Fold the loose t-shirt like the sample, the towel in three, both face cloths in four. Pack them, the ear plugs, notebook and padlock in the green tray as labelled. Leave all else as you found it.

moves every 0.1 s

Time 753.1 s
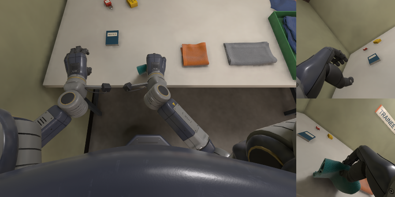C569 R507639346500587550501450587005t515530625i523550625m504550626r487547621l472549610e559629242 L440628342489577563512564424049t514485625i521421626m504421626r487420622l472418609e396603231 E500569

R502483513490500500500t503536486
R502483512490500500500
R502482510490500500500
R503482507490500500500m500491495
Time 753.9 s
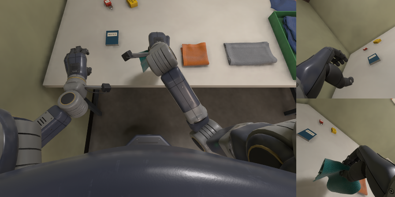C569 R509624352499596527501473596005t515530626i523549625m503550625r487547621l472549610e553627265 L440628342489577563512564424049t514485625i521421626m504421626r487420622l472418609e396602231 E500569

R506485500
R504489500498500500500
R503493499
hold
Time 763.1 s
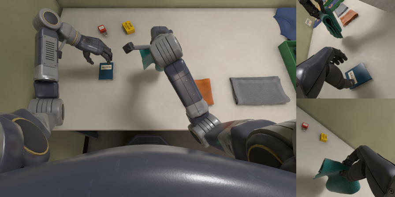C569 R511619352500597524501476597005t515530626i523549625m505550626r487547621l472549610e552626269 L448643352500600500400500496061t515491625i521415626m504415626r487415622l473413609e421614282 E500569

L500509502t500504500i500496500m500496500r500496500l500495499
L500509501t500508500i500492500m500492500r500492500l499492497
L500509501t500504500i500496500m500496500r500496500l500496499
L500510500500499501500t500508500i500492500m500492500r500492500l500493497
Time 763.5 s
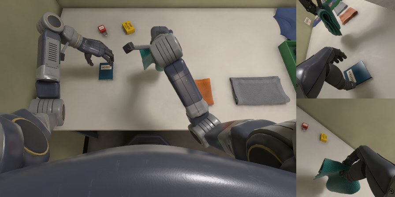C569 R511619352500597524501476597005t515530626i523549625m505550626r487547621l472549610e552626269 L448647353500600500400500496077t515499625i521407626m504407626r487407622l472405607e422615282 E500569

L500510500t500505500i500495500m500495500r500495499l500497499
L500510500t500506500i500494500m500494500r500494499l500495498
L501510499t500504500m500496500
L501510499
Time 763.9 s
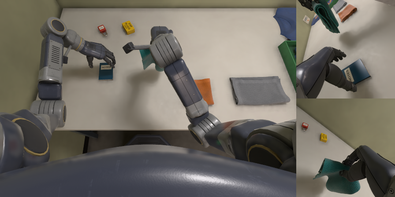C569 R511619352500597524501476597005t515530626i523549625m505550626r487547621l472549610e552626269 L447652353499600500400499496092t515507625i521400626m504400626r487400621l473401605e423615281 E500569

L501509499t500501500i500499500m500498500r500498500l499498499
L501510499
L501510499t500501500i500499500l500498499
L501510499l500498499
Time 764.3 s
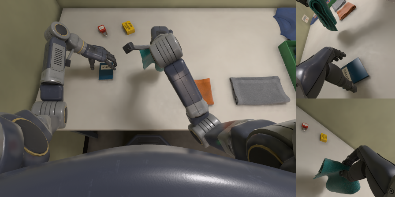C569 R511619352500597524501476597005t515530626i523549625m505550626r487547621l472549610e552626269 L448657353500600500400500496094t515508624i521399626m504399626r487398621l472400605e423616281 E500569

L500510499t500501500i500499500m500499500r501499500l500498499
L500510499
L500509499r500499500
L501510499m500499499
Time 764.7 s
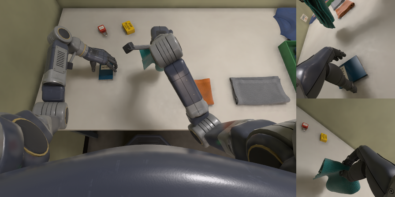C569 R511619352500597524501476597005t515530626i523549625m505550626r487547621l472549610e552626269 L447661353500600500400499496095t515508624i522398625m504398626r488397621l472398604e424617280 E500569

L501509499
L501505499
L500501499
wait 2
L501499499
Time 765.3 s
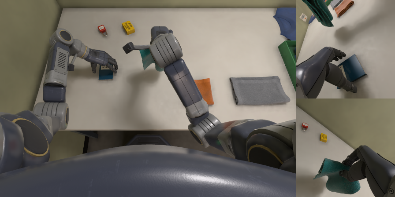C569 R511619352500597524501476597005t515530626i523549625m505550626r487547621l472549610e552626269 L447664353499600500400499496096t515508624i522398625m504397625r487397621l472398604e424617280 E500569

L501501499
L501503499
L501504499501500499500
L501504499
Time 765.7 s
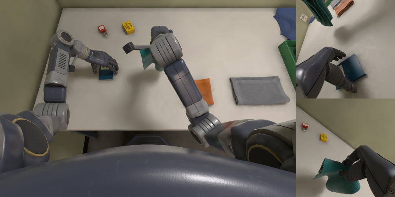C569 R511619352500597524501476597005t515530626i523549625m505550626r487547621l472549610e552626269 L448665353500600500400500496096t515508624i522398625m504397625r487397621l472398604e425617280 E500569

L500503499
L501503499
hold
hold
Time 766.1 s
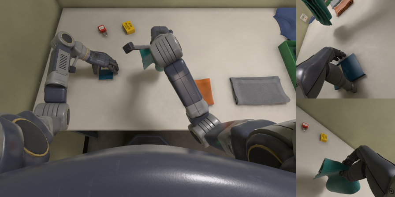C569 R511619352500597524501476597005t515530626i523549625m505550626r487547621l472549610e552626269 L448667353500600500400500496096t515508624i522398625m504397625r487397621l472398604e425617280 E500569

hold
L500499499t500495500i499505500m500505500r500505500l500504502
Li499509500m500506500r500506500
Lt500495500i500504500m500506501r500506500
Lt500493500i500505500m500509501r500509500l500505502
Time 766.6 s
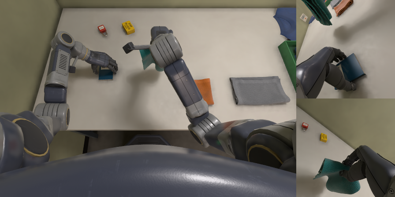C569 R511619352500597524501476597005t515530626i523549625m505550626r487547621l472549610e552626269 L448667353500600500400500496083t515502624i521405626m504404625r487404621l472402606e425617280 E500569

Lt500495500i500504500m500505500r500506500l500508503
L500500499t500492500i500507500m500507500r500508500
Lt500489500i500510500m500510500r500506500l500509502
L500499499500500501500t500495500i500501500m500501500r500504500l500503501
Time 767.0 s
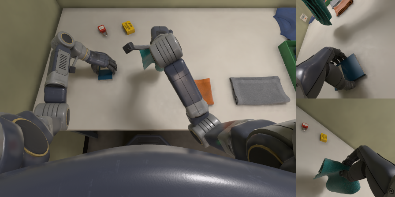C569 R511619352500597524501476597005t515530626i523549625m505550626r487547621l472549610e552626269 L447667353500600500400500496070t515497624i521412626m504412626r487412621l472413609e425617280 E500569

Lt500487500i500503500m500501499
Lt501478499i500507500m500502499r500503500
Lt500477499i500509500m500505499
Lt500477498i500512500m500508499l501502500
Lt499477498i500513500
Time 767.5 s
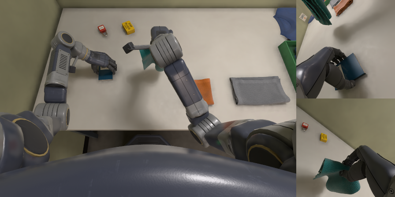C569 R511619352500597524501476597005t515530626i523549625m505550626r487547621l472549610e552626269 L447667353500600500400500496069t516494624i521411626m503411625r487411621l473414609e425617280 E500569

Ll500502500
Lm501508500r501504500
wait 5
L501495499
L501489499
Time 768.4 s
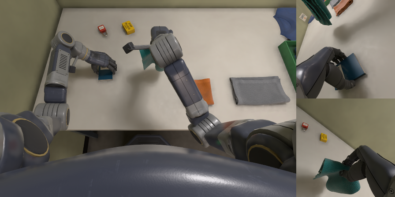C569 R511619352500597524501476597005t515530626i523549625m505550626r487547621l472549610e552626269 L448666353500600500400500496069t516495624i521411626m504411625r488411621l472415609e425617280 E500569

L501482500
L501478499499500499500
L501477499
L501477498500501500500
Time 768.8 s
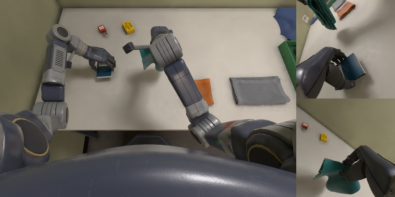C569 R511619352500597524501476597005t515530626i523549625m505550626r487547621l472549610e552626269 L448658353501600500400501496069t516494624i521411626m504411625r488411621l472415609e424616281 E500569

L501477496
L501477495500501500500
L501478494500502500500
L501478492500502500500
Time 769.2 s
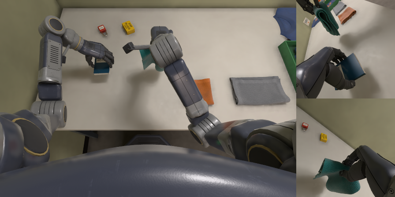C569 R511619352500597524501476597005t515530626i523549625m505550626r487547621l472549610e552626269 L448648351500600500400500498069t516494624i521411626m504411625r488411621l472415609e423616281 E500569

L501478491500502500500t498477498e494497500
L501479490
L501483491499501500500
L502487493
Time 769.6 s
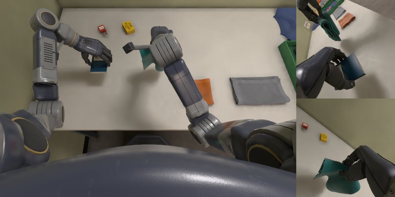C569 R511619352500597524501476597005t515530626i523549625m505550626r487547621l472549610e552626269 L448639348500600500400500500069t515495624i521411626m504411625r488411621l472415609e421615281 E500569

L501493496500501500500
hold
hold
L501499499
B500498500
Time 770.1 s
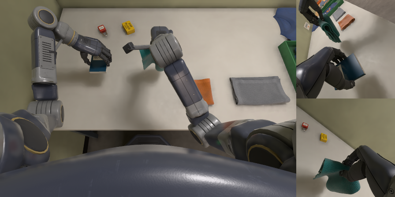C569 R511619352500597524501476597005t515530626i523549625m505550626r487547621l472549610e552626269 L448638347500600500400500501069t515495624i521411626m504411625r488411621l472415609e421615281 E500569

B500495500
B499491500
B498487500
B498483500
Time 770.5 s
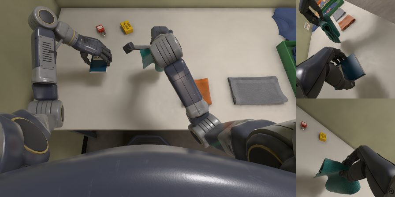C569 R511619352500597524501476597005t515530626i523549625m505550626r487547621l472549610e553626269 L448638347501600500400501501069t515495624i521411626m504411625r488411621l472415609e422615281 E500569

B498480500
B498476500
Lt500477498 B497473500
B497469500
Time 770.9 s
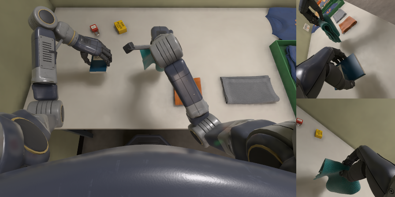C569 R511619352500597524501476597005t515530626i523549625m505550626r487547621l472549610e553626269 L448638347501600500400501501069t515495624i521411626m504411625r488411621l472415609e422615281 E500569

B497466500
B497462500
B496459500
B495456500
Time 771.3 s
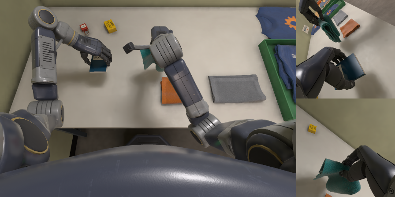C569 R511619352500597524501476597005t515530626i523549625m505550626r487547621l472549610e553626269 L448638347501600500400501501069t515495624i521411626m504411625r488411621l472415609e422615281 E500569

B495454500
B495451500
B495448500
B495445500
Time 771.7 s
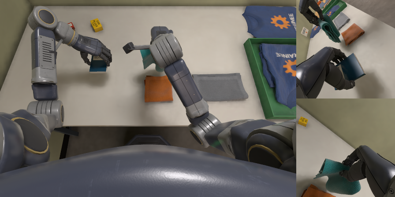C569 R511619352500597524501476597005t515530626i523549625m505550626r487547621l472549610e553626269 L448638347501600500400501501069t515495624i521411626m504411625r488411621l472415609e422615281 E500569

B494442500
B494440500
Lt501477498m500508499 B494438500
B494436500
